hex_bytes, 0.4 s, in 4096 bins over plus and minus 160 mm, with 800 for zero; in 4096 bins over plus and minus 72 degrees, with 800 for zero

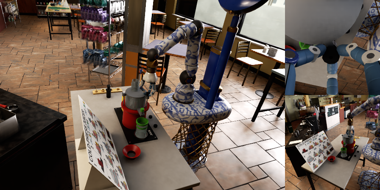R 91 600 1082, -1 100 0, 99 1 17, 20, tips 0 -20 146, 15 8 146, -15 8 146. Base. Camera 878, 4 50 87, 100 -9 0

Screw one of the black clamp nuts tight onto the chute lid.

7F87FF82E800800800F6E800800800800800800800800800800800800
